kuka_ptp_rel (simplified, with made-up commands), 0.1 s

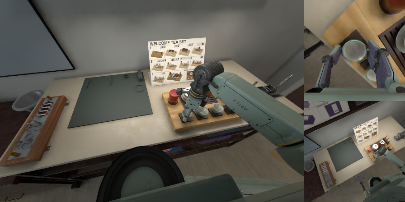R joints 111 100 -76 129 -73 94 -30, 478 -250 85, 0 1 -100, 77 -64 0, 61. Torso joints 603. Base. Head -11 50. Camera 232 -15 528, 63 -12 -77, -19 -98 0

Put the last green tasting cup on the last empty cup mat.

PTP_REL {A1 -0.08, A2 0.93, A3 1.82, A4 -0.90, A5 1.80, A6 1.04, A7 -0.23}
